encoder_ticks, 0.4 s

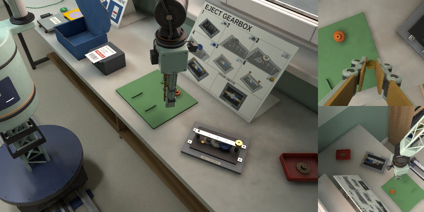R joints -42 46 115 0 19 -18, 549 463 83, 0 0 -100, 87 -50 0, 21. Torso joints 159. Camera 1051 0 757, -53 44 -72, 64 77 0
1573,2566,3357,2048,2267,1838,21,159

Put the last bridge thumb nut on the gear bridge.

1587,2547,3327,2049,2317,1454,14,159
